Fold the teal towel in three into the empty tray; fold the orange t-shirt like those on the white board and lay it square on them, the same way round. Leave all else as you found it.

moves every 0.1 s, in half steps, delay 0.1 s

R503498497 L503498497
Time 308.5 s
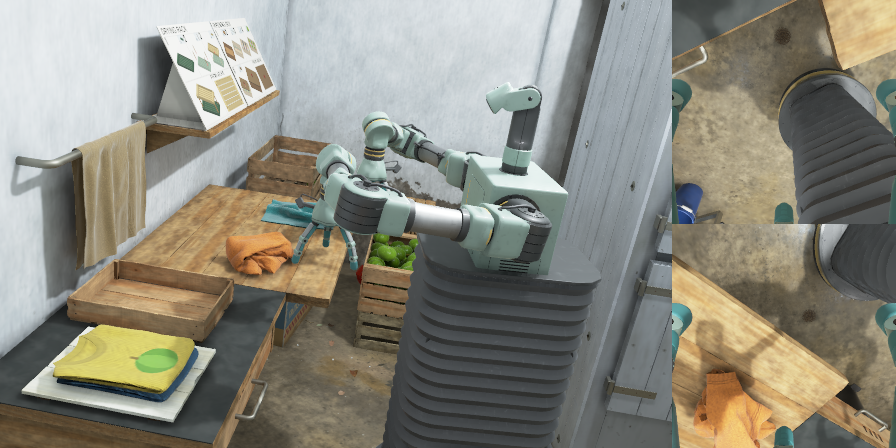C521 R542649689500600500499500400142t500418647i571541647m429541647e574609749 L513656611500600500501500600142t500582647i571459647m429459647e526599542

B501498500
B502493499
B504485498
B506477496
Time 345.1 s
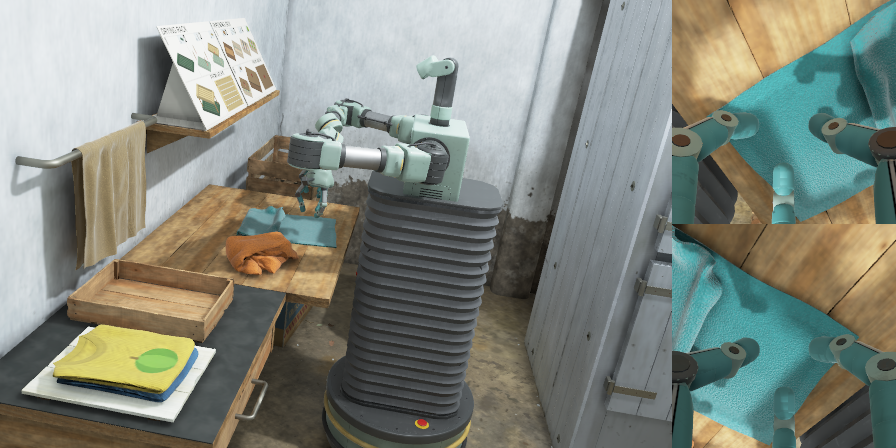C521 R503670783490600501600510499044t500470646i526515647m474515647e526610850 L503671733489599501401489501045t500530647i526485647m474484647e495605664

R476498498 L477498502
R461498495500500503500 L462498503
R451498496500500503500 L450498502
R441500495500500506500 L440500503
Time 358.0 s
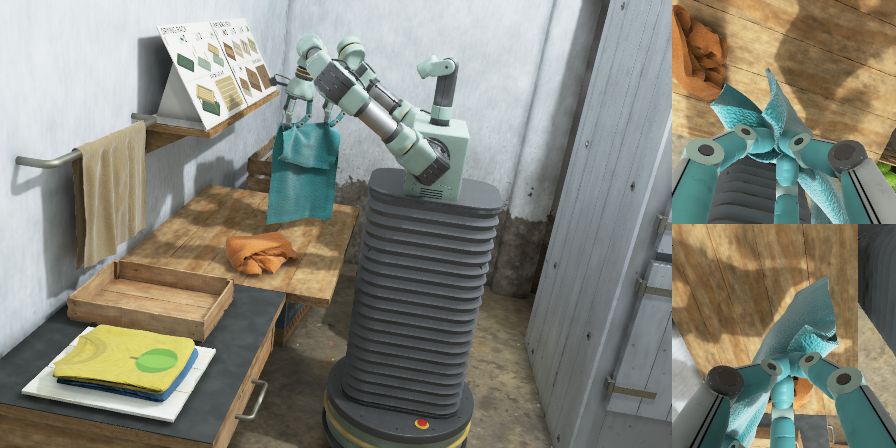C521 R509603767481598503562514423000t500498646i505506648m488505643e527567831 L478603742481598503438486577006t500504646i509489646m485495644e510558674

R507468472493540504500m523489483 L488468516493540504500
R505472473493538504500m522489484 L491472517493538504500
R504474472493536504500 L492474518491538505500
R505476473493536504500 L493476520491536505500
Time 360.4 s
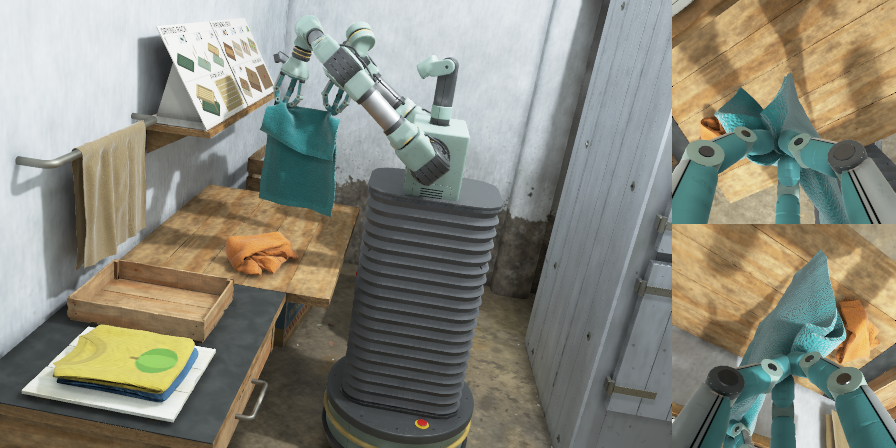C521 R510591749476597504486500401000t500499646i505506648m490505642e526558812 L471591755475597504514499599006t500503646i508488645m485496644e514550691

hold
hold
hold
hold
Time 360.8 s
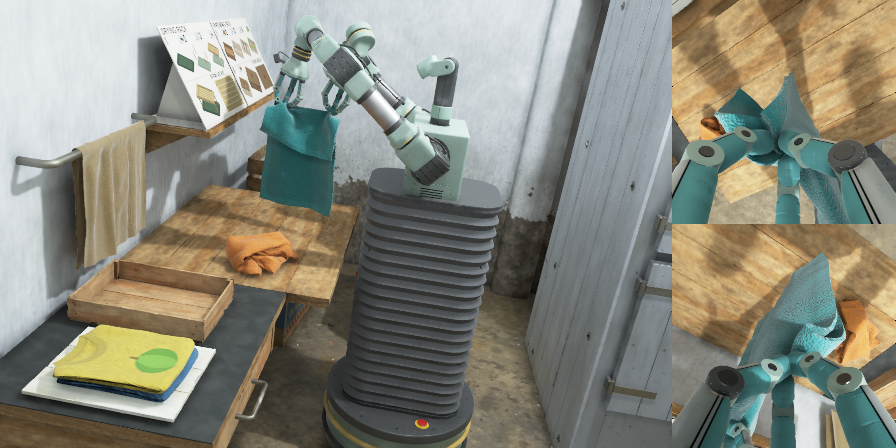C521 R510591749476597504487500401000t500499646i505506648m490505642e526558812 L471591755475597504514499599006t500503646i508488645m485496644e514550691

hold
hold
hold
hold
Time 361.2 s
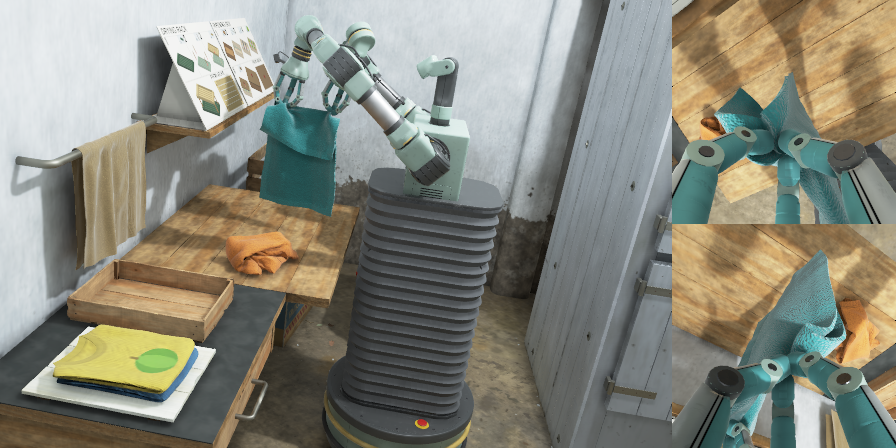C521 R510591749476597504487500401000t500499646i505506648m490505642e526558812 L471591755475597504514499599006t500503646i508488645m485496644e514550691

hold
hold
hold
hold
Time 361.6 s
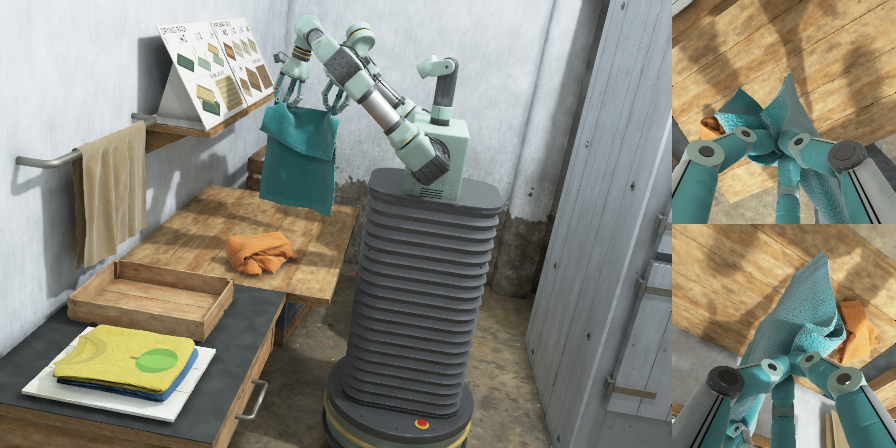C521 R510591749476597504487500401000t500499646i505506648m490505642e526558812 L471591755475597504514499599006t500503646i508488645m485496644e514550691

hold
hold
hold
R503490500 L503494500
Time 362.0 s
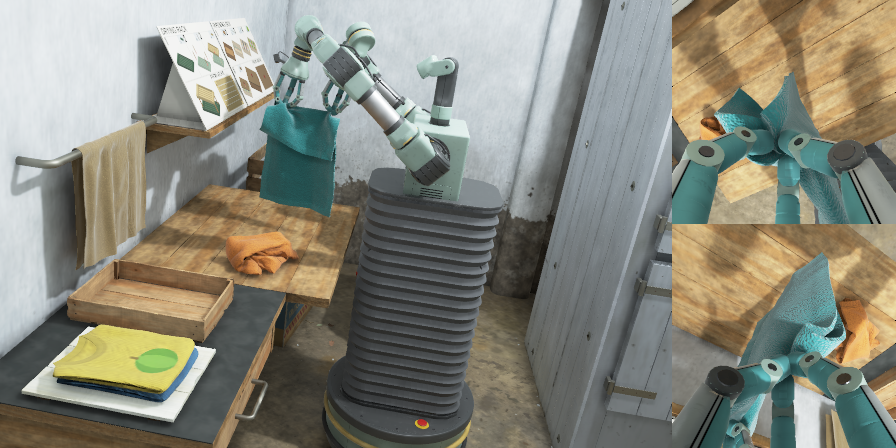C521 R510591749476597504487500401000t500499646i505506648m490505642e526558812 L471591755475597504514499599006t500503646i508488645m485496644e514550691

R503482500 L503488500500500503500
R503470500 L503480500500500506500
R503460500 L504474499500500508500
R503452500 L504470499501500510500
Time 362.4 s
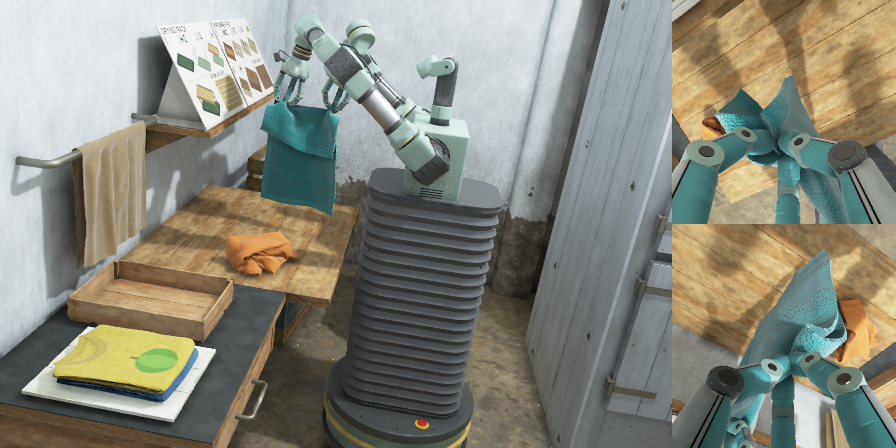C521 R510588749476597504487500401000t500499646i505506648m490505642e527556812 L471589755474597504514499599006t500503646i508488645m485496644e515550691

R503448500 L504468499501500510500
R501448499 L503468500502500509500
R501452499 L501470499501500507500
R501462499 L501476499501500507500
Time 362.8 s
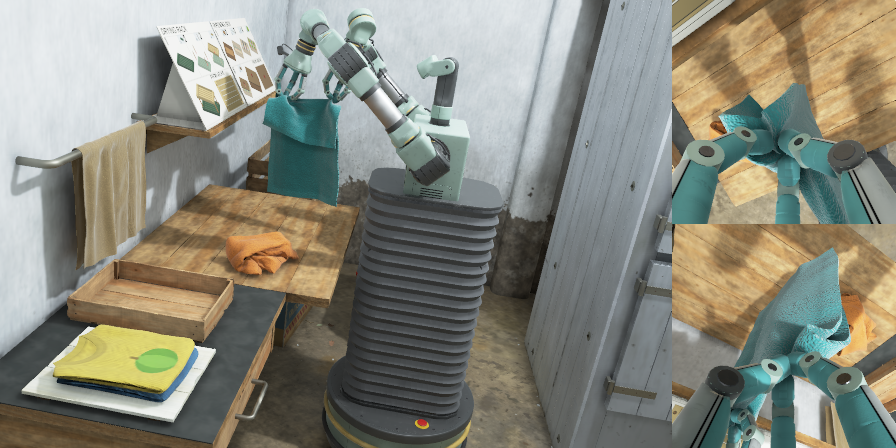C521 R510579749476597504487500401000t500499646i505506648m490505642e533548810 L471583755468595505514499599006t500503646i508488645m485496644e518546691

R503472500 L501482499
hold
hold
R504496499
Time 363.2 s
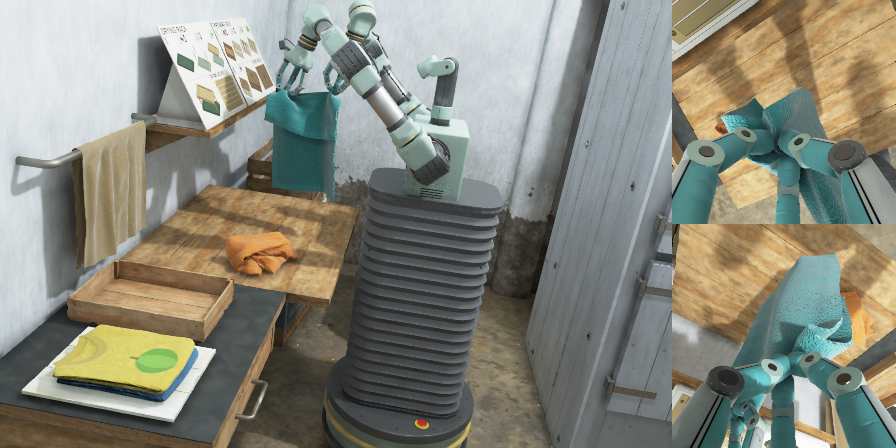C521 R510574749476597504486500401000t500499646i505506648m490505642e535546810 L471580755466594505514499599006t500503646i508488645m485496643e519545691

hold
hold
L503498500
hold
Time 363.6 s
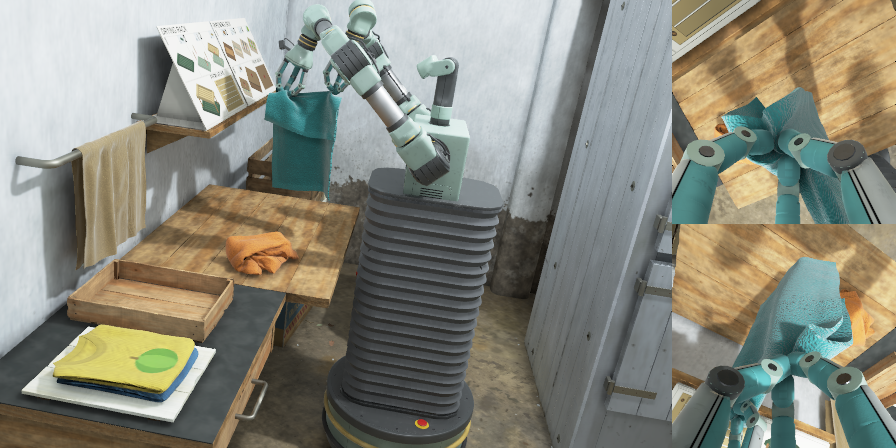C521 R510574749476597504487500401000t500499646i505506648m490505642e536546809 L471580755466594505514500599006t500503646i508488645m485496643e519545691

B500503500
B500510500
B500518500
L499498490501500501500 B501525500
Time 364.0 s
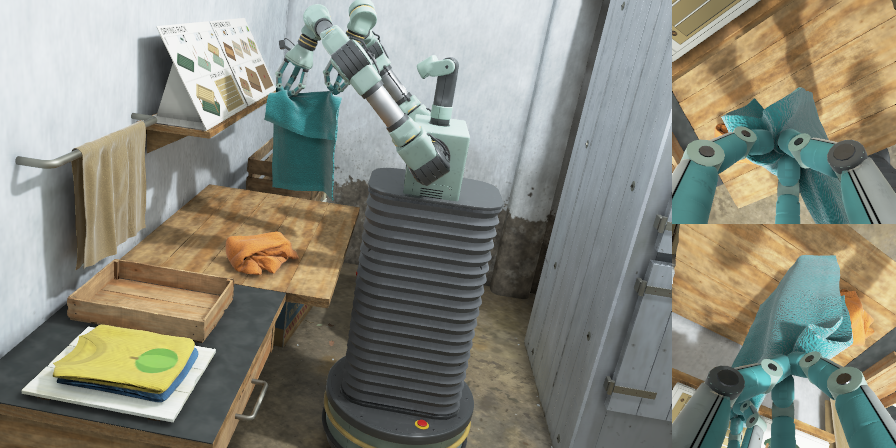C521 R510574749476597503487500401000t500499646i505506648m490505642e535546806 L471580754466594505514500599006t500503646i508488645m485496643e518545687

B501533500
B501540500
L500500494 B500546500
B501551500
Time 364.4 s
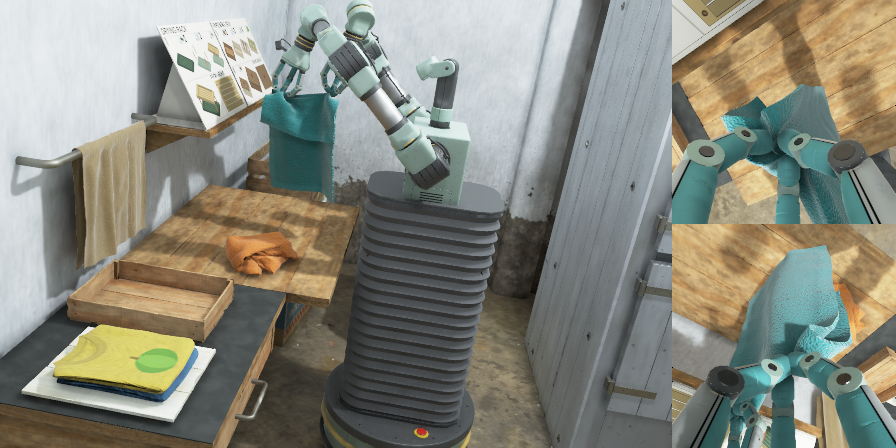C521 R507574733476597504487500401000t500499646i505506648m490505642e532546790 L468580739466594505514500599006t500503646i508488645m485496643e516545671

B501557500
B501562500
B501565500
Lm527511482 B501568501
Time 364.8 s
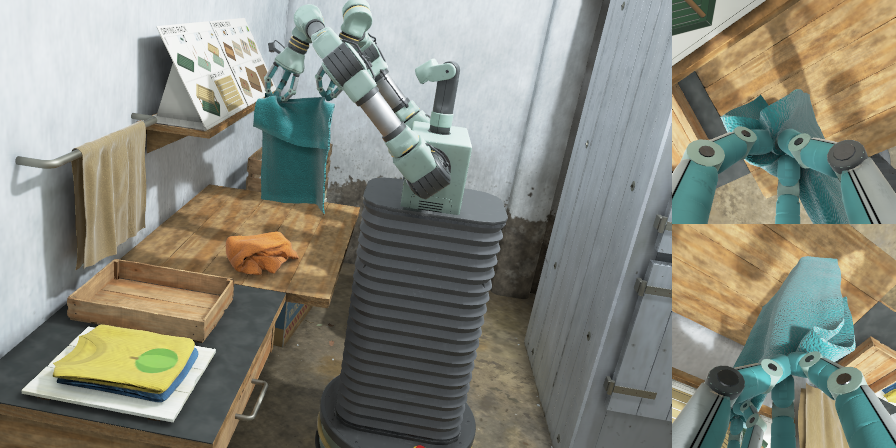C521 R504574713476597503487500401000t500499646i505506648m490505642e530546773 L465580719466594505514500599006t500503646i508488645m485496643e513545654

B501570501
B501571500
B501571500
B501571500
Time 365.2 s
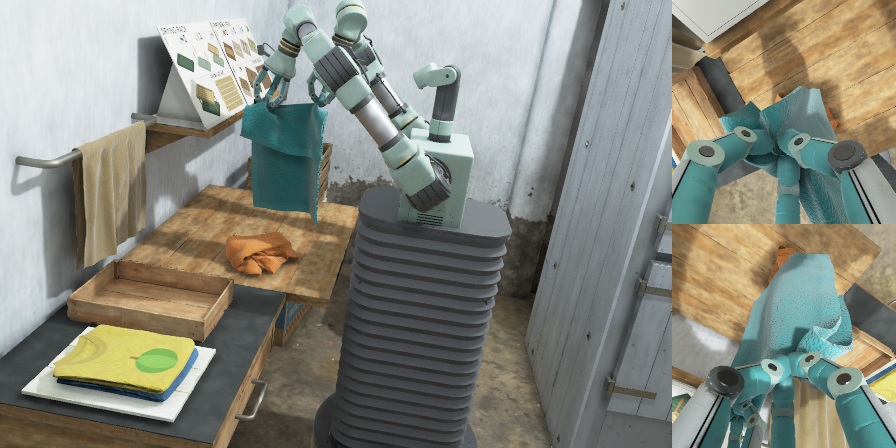C521 R498574680476597504487500401000t500499646i505506648m490505642e524546737 L460580686466594505514499599006t500503646i508488645m485496643e507545618

B502570500
B502567500
B501564500
B501560500
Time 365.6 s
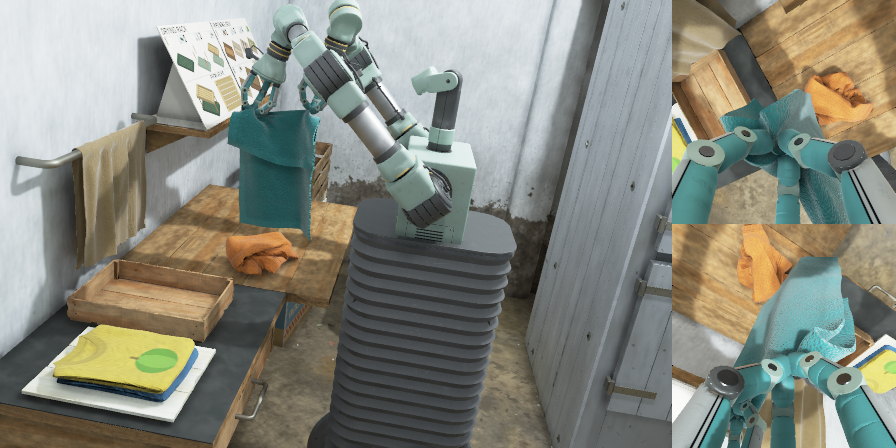C521 R494574655476597504487501401000t500499646i505506648m490505642e520546716 L455580661466594506514499599006t500503646i508488645m485496643e503545597

B501556500
B501550501
B500544500
B501537500
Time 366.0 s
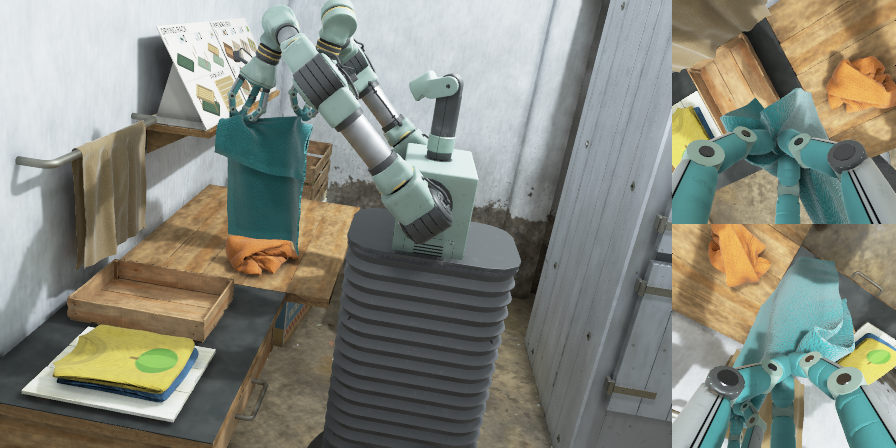C521 R490574629476597504487501401000t500499646i505506648m490505642e516546688 L451580635466594506514499599006t500503646i508488645m485496643e499545569

B501531500
B500523500
B500515500
B500508500
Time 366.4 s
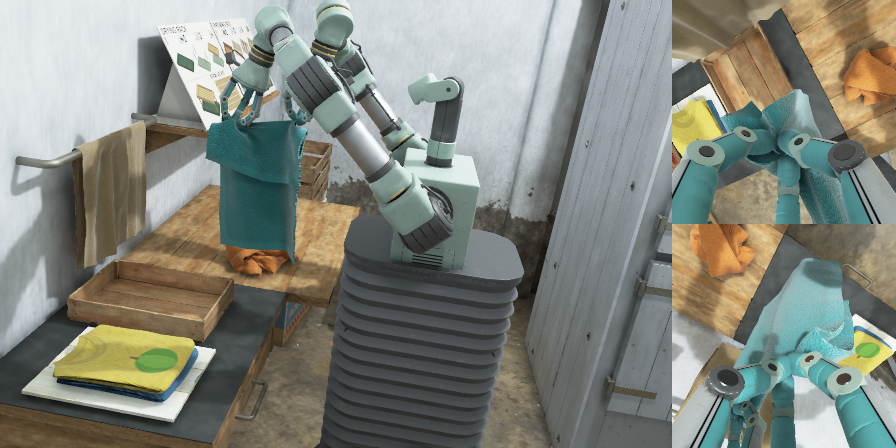C521 R488574617476597504487501401000t500499646i505506648m490505642e514546678 L449580623466594506514499599006t500503646i508488645m485496643e497545559

B503508500
B508517500
B515531500
B520544500
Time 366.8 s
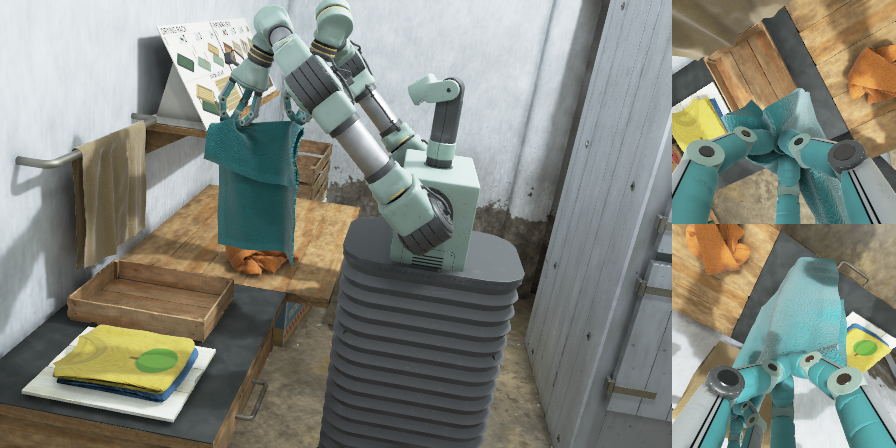C521 R488574616475597503487500401000t500499646i505506648m490505642e512546675 L449580622465594505514500599006t500503646i508488645m485496643e496545556

B522550500
B522550501
B520543501
B514531500
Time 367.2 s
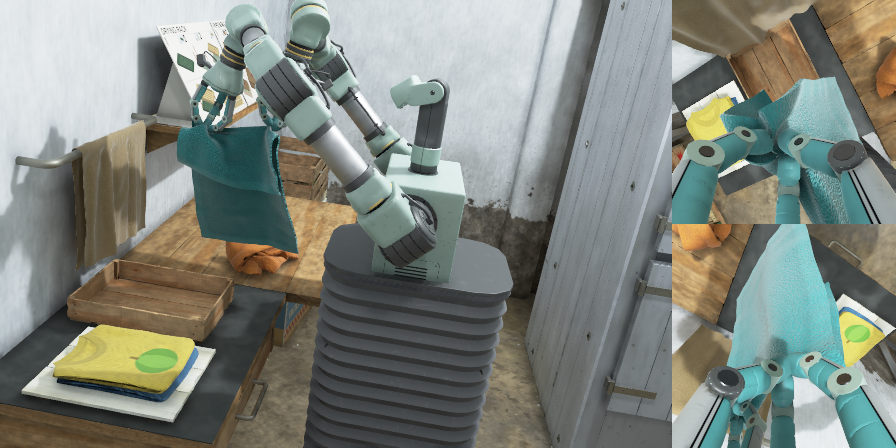C521 R474575595476597504487501401000t500499646i505506648m490505643e501546656 L435581601466594506514499599006t500503646i508488645m485496643e484546537

B507515499
hold
hold
hold
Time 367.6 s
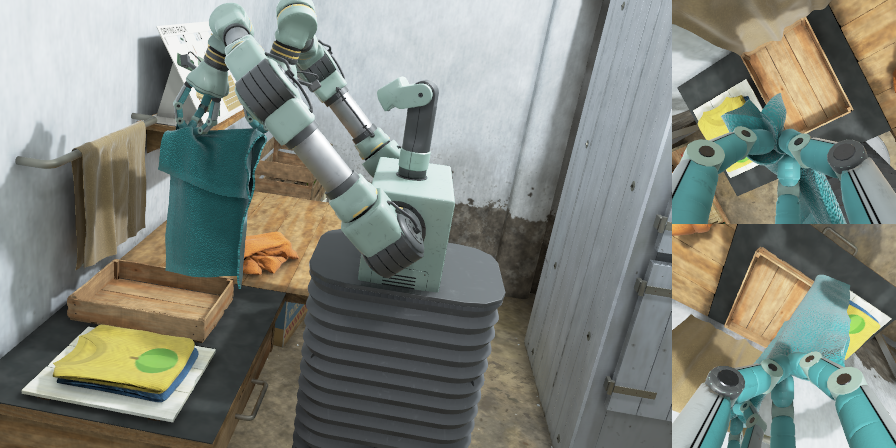C521 R470574588476597504487501401000t500499646i505506648m490505643e496546650 L431580594466594506514499599006t500503646i508488645m485496643e480545531

hold
hold
hold
hold
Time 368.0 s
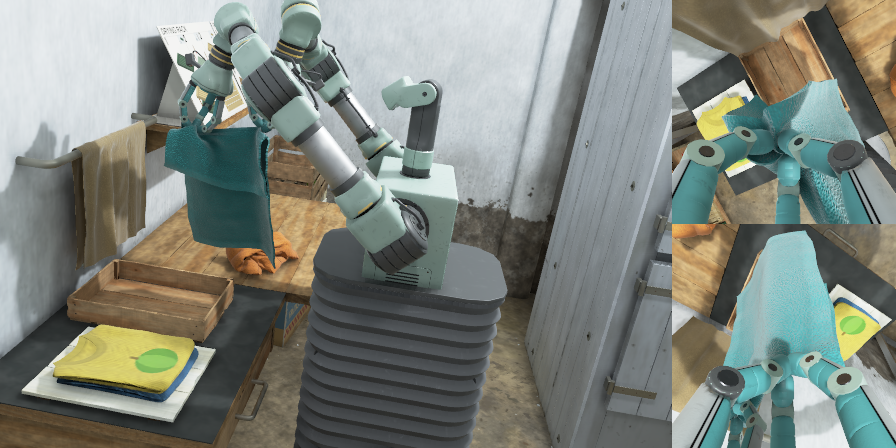C521 R470574589476597504487500401000t500499646i505506648m490505643e496546649 L431580595466594505514499599006t500503646i508488645m485496643e479545531

hold
hold
hold
hold
